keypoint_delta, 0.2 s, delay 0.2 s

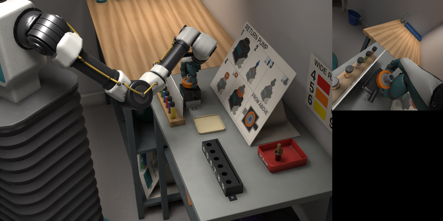R 33 1000 1607, -1 100 -1, -37 0 93, 51, tips 15 13 125, 24 80 126, 6 80 125, -10 41 59, -21 40 53. Base. Camera 1098, -3 58 82, 100 6 0

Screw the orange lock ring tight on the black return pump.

R500500499445500517553500484t502517498i499491499m500491498r499501498l500501499 B500500500
